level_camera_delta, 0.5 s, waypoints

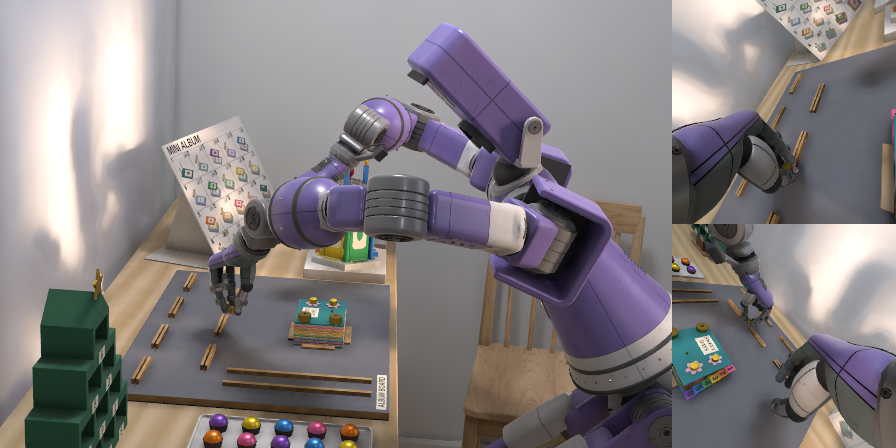R -9 590 1961, 0 100 0, -93 0 -37, 22, tips 15 28 124, 23 65 126, 6 65 125, -10 40 66. L -148 688 1760, -2 100 -1, 70 0 -72, 8, tips 15 -35 124, 24 -55 126, 6 -59 126, -10 -41 57. Base. Camera 763, 2 28 96, 100 -6 0

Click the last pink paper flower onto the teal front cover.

R500500500t500500500i500500500m500499500r500500499 L622478523501442499492t501491497i499505498m500507497r500499499 B500500500
